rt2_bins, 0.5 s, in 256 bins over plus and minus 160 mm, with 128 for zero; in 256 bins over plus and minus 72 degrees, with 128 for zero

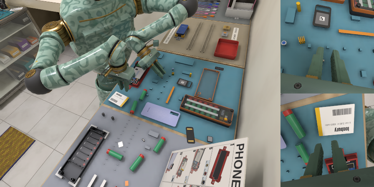R 481 -114 72, -1 1 -100, -88 -48 0, 17. L 494 95 40, 70 25 -67, 35 -94 2, 15. Base. Camera 941 -293 610, -56 31 -77, 57 81 -9

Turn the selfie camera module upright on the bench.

0 128 128 128 128 128 128 216 129 128 128 128 128 128 192 128 128 128
